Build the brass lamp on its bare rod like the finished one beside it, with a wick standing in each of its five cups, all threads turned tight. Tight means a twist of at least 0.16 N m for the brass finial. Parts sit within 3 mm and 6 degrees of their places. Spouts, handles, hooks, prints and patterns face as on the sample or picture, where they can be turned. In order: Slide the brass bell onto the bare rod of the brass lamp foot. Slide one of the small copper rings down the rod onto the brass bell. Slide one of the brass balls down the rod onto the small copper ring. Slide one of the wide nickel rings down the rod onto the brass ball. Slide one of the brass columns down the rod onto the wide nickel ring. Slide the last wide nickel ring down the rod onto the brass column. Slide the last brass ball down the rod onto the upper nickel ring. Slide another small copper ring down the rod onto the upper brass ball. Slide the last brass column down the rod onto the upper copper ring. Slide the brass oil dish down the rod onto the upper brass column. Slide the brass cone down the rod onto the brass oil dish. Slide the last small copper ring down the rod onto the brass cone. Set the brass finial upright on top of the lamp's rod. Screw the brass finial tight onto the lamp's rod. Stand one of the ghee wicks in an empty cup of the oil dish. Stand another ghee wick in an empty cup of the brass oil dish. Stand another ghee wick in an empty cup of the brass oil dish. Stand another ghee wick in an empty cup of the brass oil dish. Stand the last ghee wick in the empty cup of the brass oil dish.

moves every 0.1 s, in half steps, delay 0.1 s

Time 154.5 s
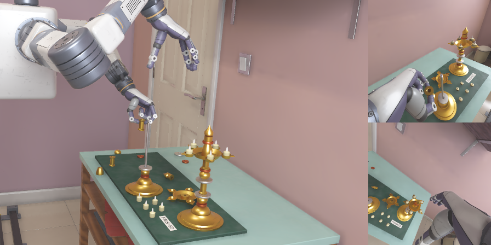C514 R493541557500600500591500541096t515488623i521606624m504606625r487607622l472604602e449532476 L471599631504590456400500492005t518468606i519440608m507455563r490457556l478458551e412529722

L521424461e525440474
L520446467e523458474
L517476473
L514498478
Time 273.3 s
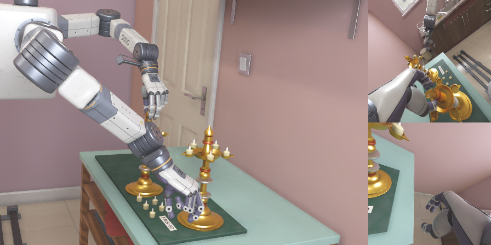C514 R508631515500600500599500490034t515522624i524571625m506572626r490540566l479539560e434534470 L476591622500600501445500584034t515478624i524428625m506428625r490460566l479461560e423519710

L498500500500436500500e499524508
L500502500500430500500e508560503
L502500500500416500500
L502500498498404500500
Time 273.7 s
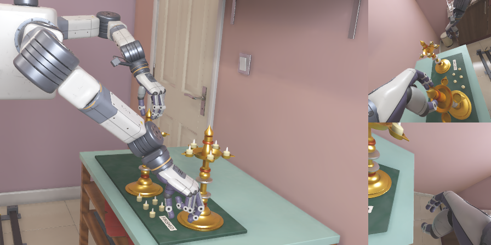C514 R508631515500600500599500490034t515522624i524571625m506572626r490540566l479539560e434534470 L476592623499600500415499552034t515478624i524428625m506428625r490460566l479461560e423524711

L503498496500398500500
L503498496502394500500
L502500500502392500500e554510416
L500502500502392500500
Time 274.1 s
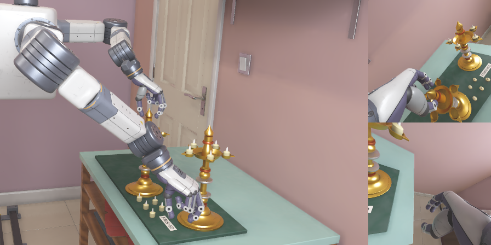C514 R508631515500600500599500490034t515522624i524571625m506572626r490540566l479539560e434534470 L476591622500600499405500470034t515478624i524428625m506428625r490460566l479461560e435530696

L500502500502394500500e543492408
Re502496500 L500500500502392502500
L500498500502392502500
L498500500502398502500t500496500i500505500m500505500e521506429
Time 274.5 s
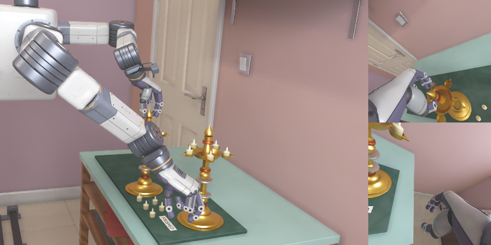C514 R508631515500600500599500490034t515522624i524571625m506572626r490540566l479539560e434534470 L477591622501600499446499416034t515478624i524428625m506428625r490460566l479461560e441530682

L498504500502412502500e515482440
L500500500502430500500i500505500m500505500e507472459
Re496504499 L500498500500456500500t500497500i500505500m500505500
L500498500500478500500t500497500i500505500m500505500
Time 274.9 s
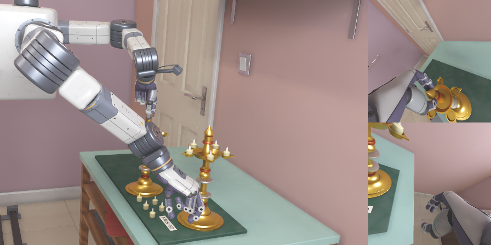C514 R508631515500600500599500490034t515522624i524571625m506572626r490540566l479539560e434534470 L476592622500600500502500400025t515474624i524434625m506433625r490460566l479461560e445529670

L500500500500494500500t500497500i500505500m500505500
L500502500500512500500t500497501i500506500m500500499e500492500
L500500500500538500500t500499499i500502499m500502499
L500500500500562500500t501490497i499504498m500505498r500500498l500500498e492492533
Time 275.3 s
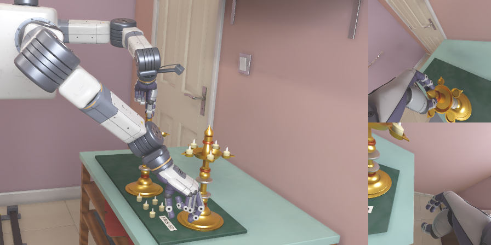C514 R508631515500600500599500490034t515522624i524571625m506572626r490540566l479539560e434534470 L476591622500600500501500400020t515472625i524438626m506436625r490460566l479461560e445528669

L500502500500586500500t502482494i498507497m500510497r500500497e489510549
L500500500500604500500t501485496m500508497l501500497e482502568
L500500502500610500500t501484496m500508497r500500497e475472575
L500500502500610500500t501482494i499508497m499509496r500500497l501499498e467476585
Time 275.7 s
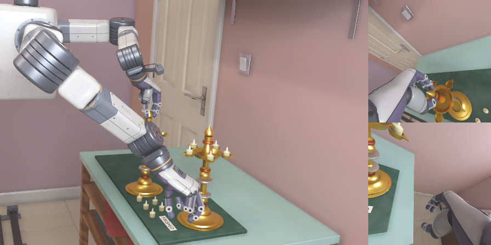C514 R508631515500600500599500490034t515522624i524571625m506572626r490540566l479539560e434534470 L476592622500600500439500421018t516471624i523439625m506437625r490460563l479461557e442528679

L500500500500610500500t501480493i499509497m499509496l501500498
L500500502500610500500r500500497l500500498
L500500502500610500500l500500498e445488590
L502500502498608500500t500481494r500499497l500500498
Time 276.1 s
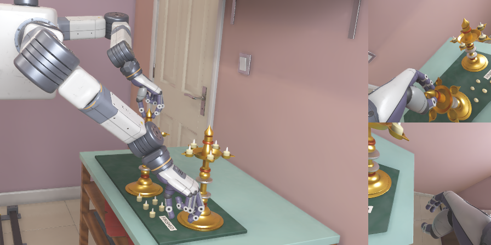C514 R508631515500600500599500490034t515522624i524571625m506572626r490540566l479539560e434534470 L476592622500600500400500490017t516470624i524439625m506438625r490460560l479460555e434524697

L502500502498598500500
L501500504500588502500r500499498l500499498e467480537
L502500502500580502500
L504500503498570500500
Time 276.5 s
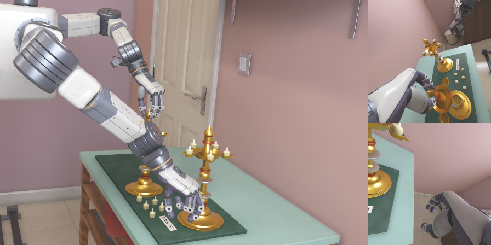C514 R508631515500600500599500490034t515522624i524571625m506572626r490540566l479539560e434534470 L476592622500600501419499558017t516470624i524439625m506437625r490459557l479460552e425521709

L504500503498566500500r499499499l500499499
L506500503498566500500e501534504
L506500503500568502500
L506500501500570502500r500498499
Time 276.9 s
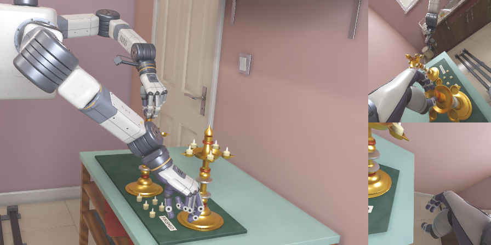C514 R507631515500600500599500490034t515522624i524571625m506572626r490540566l479539560e434534470 L476592622501600501457500590017t516470624i524439625m506437625r490458556l478458551e423523711

L506500501500578502500
L506500501500592502500
L506500501500604502500
L504500499500610502500t498482494e556524416
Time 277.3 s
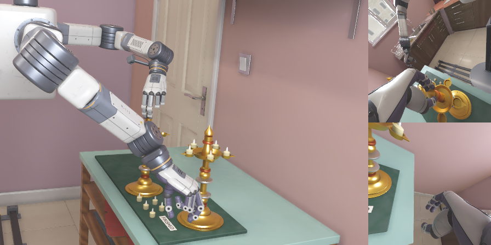C514 R507631515500600500599500490034t515522624i524571625m506572626r490540566l479539560e434534470 L476592622501600501517499598017t517469624i524439625m506437625r490457556l478458551e428536707

L504500499500612502500
L504500499500612502500e550500401
L504500499502610502500
L503500496502612502500e538484399
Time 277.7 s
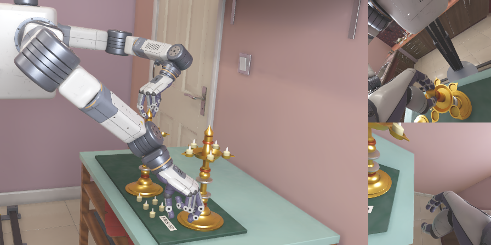C514 R508631515500600500599500490034t515522624i524571625m506572626r490540566l479539560e435533470 L476592623501600499589499545017t516469624i524439625m506437625r490457556l478458551e440539684

L503500496502608502500
L503498496502588500500
L501498496502566500500
L500500498502534500500
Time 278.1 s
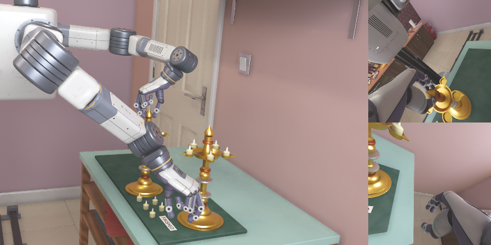C514 R508631515500600500599500490034t515522624i524571625m506572626r490540566l479539560e434534470 L476592623501600499598499481017t516469624i524439625m506437625r490457556l478458551e444536671

hold
hold
Lt499488497i498506498m500507498
L501498496500496502500t500497500i500501500m500502500
L501500496500488500500t500501500i500498500m500499500e500494502
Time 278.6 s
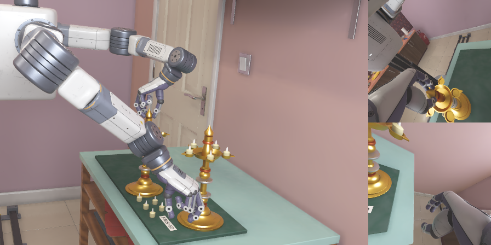C514 R508631515500600500599500490034t515522624i524571625m506572626r490540566l479539560e434534470 L476592623500600500597500477017t515470624i524439625m506436625r490457556l478458551e445536670

L500500498500478500500t500503500i500497500m500497500
L500500498500456500500t500507499i500492499m500494499r500501501l500500501
L500500498500434500500t500508500i499491500m500493500r500502504l501502503
L500500500500414500500t500505500m500495500l501502505e486512558
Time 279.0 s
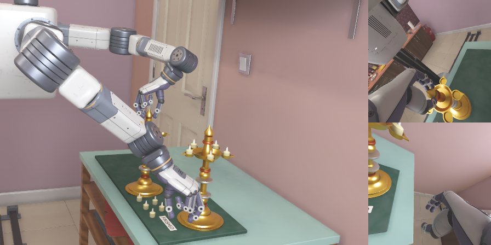C514 R508631515500600500599500490034t515522624i524571625m506572626r490540566l479539560e435534470 L476592622500600500600500501027t515474624i524433625m506432625r490457556l478458551e444537674

L499500504500400500500i499498500r500502506l500501503
L499500504498394500500r500500504l500500502e465506593
L498498502498394500500i500501500r500500503l500500502
L498498500498394500500r500500502
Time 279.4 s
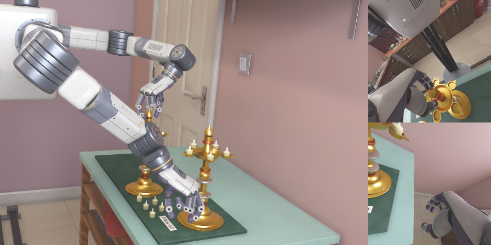C514 R508631515500600500599500490034t515522624i524571625m506572626r490540566l479539560e434534470 L476592622500600501574499568035t515478624i523428625m506428625r490459562l478460556e437539692

L500500500498394500500r500500502e448490588
L500500500498394500500r500500502l500500502
L500500500500396500500r500500502e454454563
L498498500498410500500e466436541
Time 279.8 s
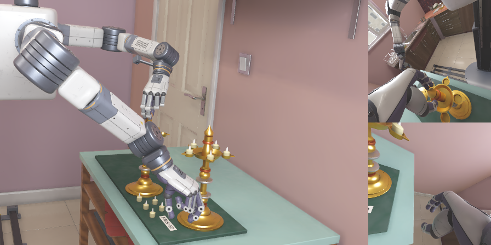C514 R508631515500600500599500490034t515522624i524571625m506572626r490540566l479539560e434534470 L476592622500600501514499599035t515478624i523429625m506428625r490459564l478460557e429536705

L498498500498424498500l501500501
L500502500500432500500
L500500498500436500500
L498500498500436500500l500501501e496476499
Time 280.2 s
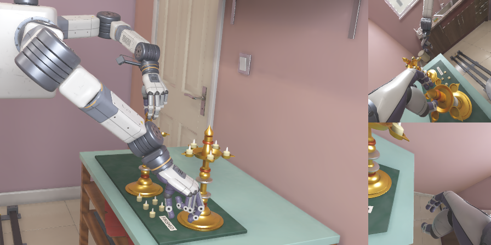C514 R508631515500600500599500490034t515522624i524571625m506572626r490540566l479539560e435533470 L476592623500600501450499587034t515478624i523429625m506428625r490459566l479460559e423519710

L498500500500438500500e499526506
L500502500500430500500e505558505
L502498500498416500500
L502500500498404500500
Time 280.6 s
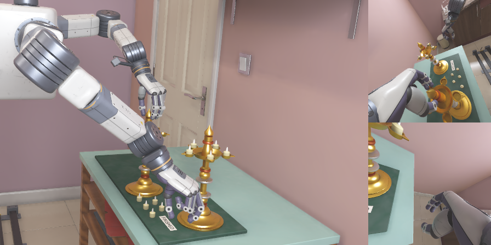C514 R508631515500600500599500490034t515522624i524571625m506572626r490540566l479539560e434534470 L476592622500600501419499559034t515478624i523429625m506428625r490459566l478461560e424525711

L504498499500398500500
L503500496502394500500
L502500498502394500500e556516412
Re502498500 L500500500502392500500e551516409
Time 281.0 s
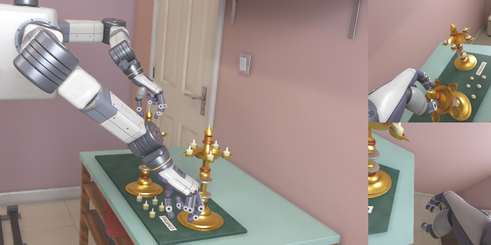C514 R508631515500600500599500490034t515522624i524571625m506572626r490540566l479539560e435533470 L476591622500600499402500479034t515478624i523429625m506428625r490459566l478461560e435531696

L500502500502392502500e545496404
Re496506497 L498504500502392502500e537484409
L500500500502392500500
Re494506497 L498500500502398502500t500496500i500504500m501505500e520510431
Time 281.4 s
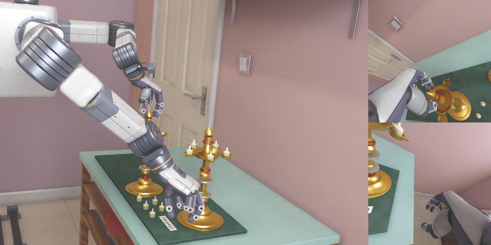C514 R508631515500600500599500490034t515522624i524571625m506572626r490540566l479539560e435533470 L477592622501600499438499421034t515478624i523429625m506428625r490459566l478461560e441530682

L498498500502412502500e514488442
L500500500502432502500i500504500m500505500e507476461
L500500500500456500500t500497500i500504500m500505500
L500500500500478500500t500497500i500504500m500505500e502494488
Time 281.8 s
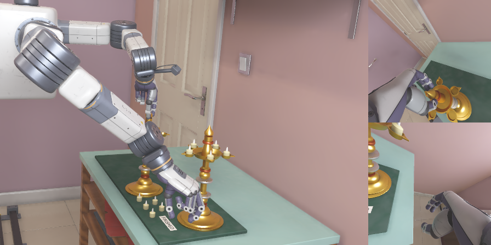C514 R508631515500600500599500490034t515522624i524571625m506572626r490540566l479539560e434535470 L476592622500600500503500400026t515474624i523433625m506433625r490459566l478461560e445529669

Li500504500m500505500
L500500500500512500500t500497500i500505500m500501499
L500502500500538500500t500501500m500500499
L500500500500562500500t499500500i500501500m500502499e495502530
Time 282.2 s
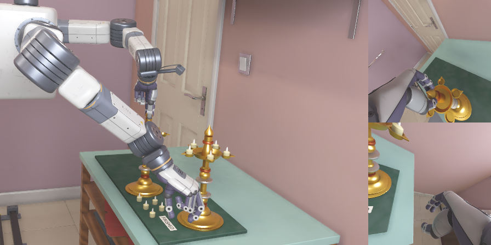C514 R508631515500600500599500490034t515522624i524571625m506572626r490540566l479539560e434534470 L476592622500600500505500400021t516472624i524437625m506436626r490459566l478461560e445528669

Re500500500 L500500500500586500500t500492498i499503499m500506498r500500499l501499499e489516553
L500502500500604500500t501484496i499506498m499509497r500500497l501500497
L500500500500610500500t502479494i499510497m499511496e475468571
L500500500500610500500i499509497r500500497l501500497
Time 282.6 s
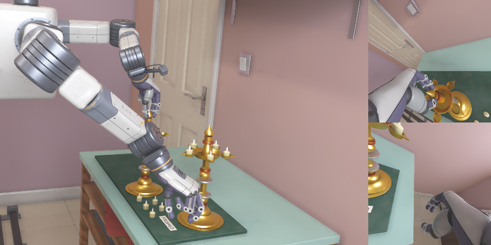C514 R508631515500600500599500490034t515522624i524571625m506572626r490540566l479539560e434534470 L476592622500600500448500415018t515471624i523439625m506437625r490459565l479461559e442529679

L500500502500610500500t501479493i499509497m500511496r500500497l501500497
L500500502500610500500
L500500502498612500500i498509497r500500497l500500498
L502500502498606500500r500500497l500500498e445496582
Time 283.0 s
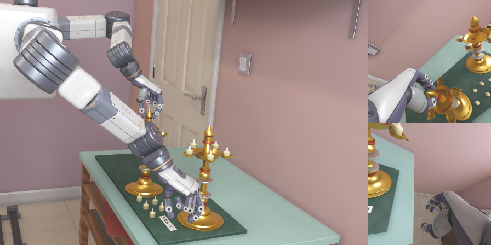C514 R508631515500600500599500490034t515522624i524571625m506572626r490540566l479539560e434534470 L476592622500600501402500481017t516471624i524440625m506438625r490460561l479461555e434523696

L502500502500596500500
L502502502500590502500r500499498l500499498e467482537
L502502502498580502500
L501500504498572502500
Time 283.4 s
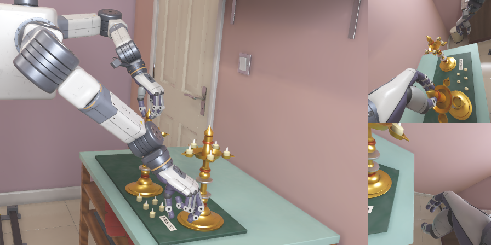C514 R508631515500600500599500490034t515522624i524571625m506572626r490540566l479539560e434534470 L476592622500600501414499552017t516470624i524439625m506438625r490460558l479461553e425521709

L503500505498564500500t500480494r499499499l500499499
L504500503500564500500
L504500503500568500500e506560503
L504500503498572502500t499481493r500499499l500499499
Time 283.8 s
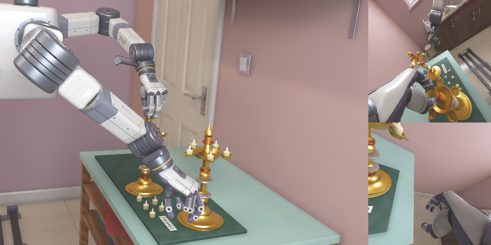C514 R508631515500600500599500490034t515522624i524571625m506572626r490540566l479539560e434534470 L476592622501600501456499590017t517470624i524439625m506438625r490458557l478459552e424526711

L504500503500578502500
L506502501500592502500
L504502501500606502500e546538437
L504500501500610502500
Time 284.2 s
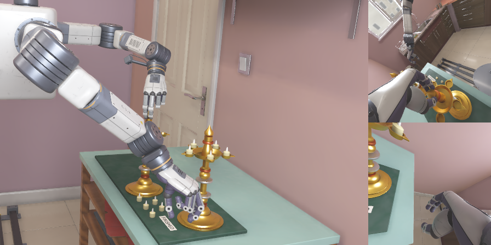C514 R508631515500600500599500490034t515522624i524571625m506572626r490540566l479539560e434534470 L476592622501600500508500600017t517470624i524439625m506438625r490458556l478458551e428536707

L504500501502612502500
L504500499502610500500e552498400
L504500499502612500500
L504500499502612500500t498481494e536482403
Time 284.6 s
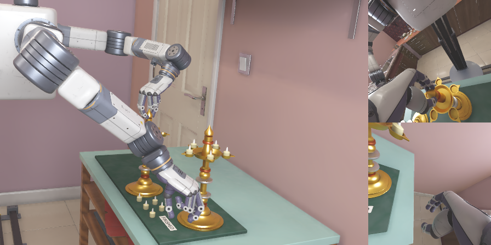C514 R508631515500600500599500490034t515522624i524571625m506572626r490540566l479539560e434534470 L476592622501600500578500563017t516470624i524439625m506438625r490458556l478458551e438539689

L504500499502606502500
L502500498502590500500
L502500498502566500500
L502500498502534500500
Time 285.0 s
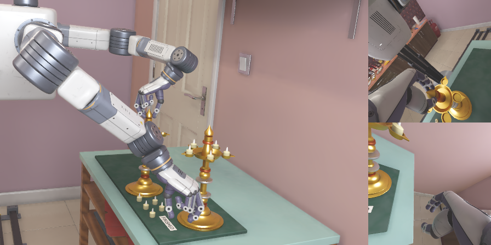C514 R508631515500600500599500490034t515522624i524571625m506572626r490540566l479539560e434534470 L476592623500600499600500492017t516470624i524439625m506438625r490458556l478458551e444537673

L503500496502510500500
hold
hold
Lt499487496i499506498m500508497
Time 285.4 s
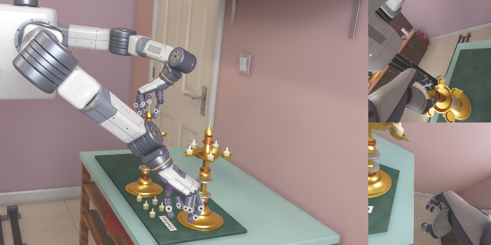C514 R508631515500600500599500490034t515522624i524571625m506572626r490540566l479539560e434534470 L476592623500600499597500476017t515470624i524439625m506438625r490458556l478458551e445536670

L500500498500494500500t500497499i500501499m500502499
L500500498500488500500t500502500i500498500m500499500e502494502
L500500498502478500500t500504500i500497500m500497500
L502500498502456500500t500506500i500492500m500493500r500500501l500500501
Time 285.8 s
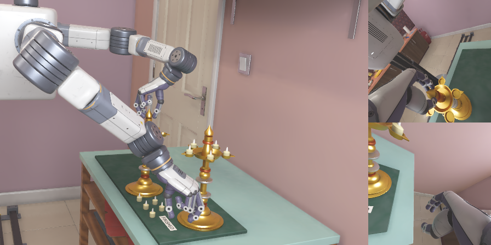C514 R508631515500600500599500490034t515522624i524571625m506572626r490540566l479539560e434534470 L476592622500600500599500485022t516472624i524436625m506435626r490458556l478458551e445535671

L500500498500434500500t500507500i500491500m500492499r500500503l500501504
L500500500500414500500t500504500m500494500r500501503l500501503e483514560
L500500502500400500500i500497500m500498500r500502507l501502505
L499500504498394500500l500500503e468508590
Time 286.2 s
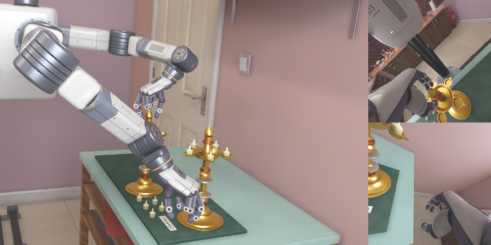C514 R508631515500600500599500490034t515522624i524571625m506572626r490540566l479539560e434534470 L476592622500600501594499534035t515478624i524428625m506428625r490458559l478459554e443538678

L500500502498394500500i500501500r500500504l500500503
L500498500498394500500r500500502l500500502e451496595
L498500500498394500500r500500502
L500498500500396500500e450472576
